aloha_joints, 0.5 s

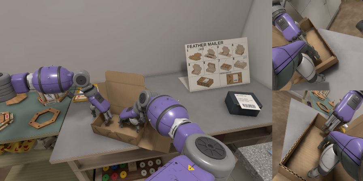R joints 103 35 -82 82 103 -58 -52, 545 -60 17, 0 0 -100, 3 100 0, 50, tips 15 2 124, 16 90 126, 6 44 74, -10 40 66. L joints 118 35 -95 88 99 -66 -41, 533 94 52, 1 28 -96, -1 96 28, 53, tips 15 -16 125, 24 -85 125, 6 -82 126, -10 -40 68. Torso joints 333. Base. Camera 146 -297 558, 75 34 -57, 37 -93 -7
[2.051, 0.617, -1.653, 1.528, 1.735, -1.143, -0.715, 0.55, 0.015, -0.016, 0.125, 0.024, -0.085, 0.125, 0.006, -0.082, 0.126, -0.010, -0.040, 0.068, 1.799, 0.616, -1.433, 1.424, 1.792, -1.016, -0.900, 0.52, 0.015, 0.002, 0.124, 0.016, 0.090, 0.126, 0.006, 0.044, 0.074, -0.010, 0.040, 0.066, 0.333, 0.000, 0.000, 0.000]

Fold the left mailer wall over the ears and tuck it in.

[2.051, 0.616, -1.653, 1.526, 1.736, -1.145, -0.715, 0.49, 0.015, -0.016, 0.125, 0.024, -0.078, 0.126, 0.006, -0.078, 0.125, -0.010, -0.040, 0.067, 1.796, 0.617, -1.429, 1.425, 1.789, -1.016, -0.900, 0.56, 0.015, 0.001, 0.124, 0.015, 0.095, 0.124, 0.006, 0.044, 0.074, -0.010, 0.040, 0.066, 0.333, 0.000, 0.000, 0.001]
